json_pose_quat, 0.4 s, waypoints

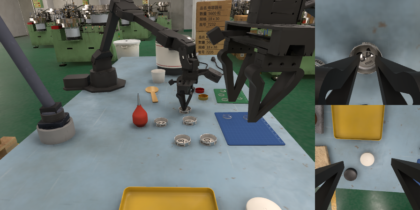R 416 -316 219, -6 -1 -100, 0 100 -1, 66. L 410 121 21, -1 1 -100, 33 94 0, 21. Camera 289 -582 340, 3 91 -40, 100 -5 -4
{"right": {"position": [0.416, -0.316, 0.219], "rotation": [0.029, 0.000, -1.000, 0.003], "gripper": 0.066}, "left": {"position": [0.410, 0.121, 0.021], "rotation": [0.006, -0.168, -0.986, -0.002], "gripper": 0.021}}

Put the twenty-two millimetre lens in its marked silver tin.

{"right": {"rotation": [0.029, 0.000, -1.000, 0.004]}, "left": {"position": [0.383, 0.091, 0.068], "rotation": [0.002, -0.169, -0.986, 0.001], "gripper": 0.011}}
